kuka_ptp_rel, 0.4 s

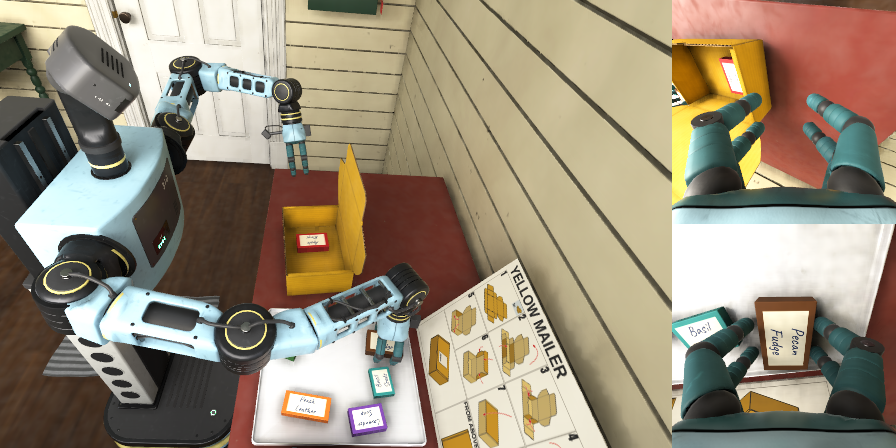R joints 81 15 -81 46 79 -89 -53, 618 -151 802, 0 0 -100, 12 99 0, 61, tips 18 -39 131, 19 38 131, -19 38 131, -19 -38 131. L joints 59 102 -53 121 116 -74 -64, 385 344 920, 19 -38 -91, -8 91 -40, 46, tips 18 31 131, 19 -31 131, -19 -31 131, -19 31 131. Torso joints 582. Base. Camera 442 -581 1594, 5 72 -69, 100 0 8

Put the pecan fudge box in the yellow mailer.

R: PTP_REL {A1 -0.03, A2 0.10, A3 0.04, A4 0.17, A5 -0.02, A6 -0.03, A7 0.06}
R: GRIP(35.2)
R: SET_thumb({thumb_x 0.0, thumb_y 15.4, thumb_z -1.9})
R: SET_index({index_x 0.0, index_y -21.9, index_z -4.4})
R: SET_middle({middle_x 0.0, middle_y -22.5, middle_z -4.4})
R: SET_ring({ring_x 0.0, ring_y 21.9, ring_z -4.5})
L: PTP_REL {A1 0.00, A2 -0.06, A3 0.03, A4 -0.01, A5 -0.04, A6 -0.03, A7 0.06}
L: GRIP(46.2)
